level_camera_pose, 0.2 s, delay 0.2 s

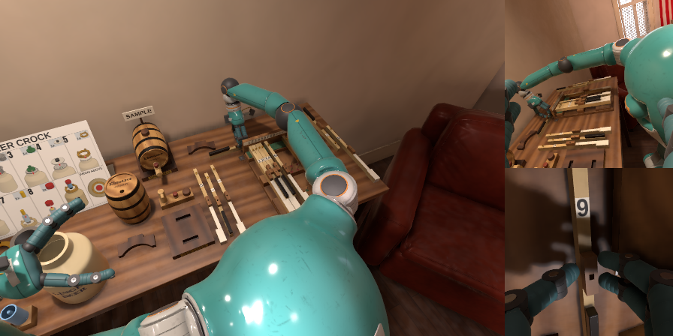R -55 858 892, 14 94 -30, 40 -33 -85, 17, tips 0 -18 146, 12 17 147, -12 16 146. L -306 500 260, 81 7 58, 52 35 -78, 126, tips 0 75 145, 12 -74 147, -12 -74 147. Base. Camera 893, 0 75 66, 100 0 0
R486714473514594470540467415017t500500500i500500500m500500500 L424625315581507558552535422126t500500500i500500500m500500500 B500500500

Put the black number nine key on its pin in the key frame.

R486714473514594470540467415000t500504500i500495500m500493500
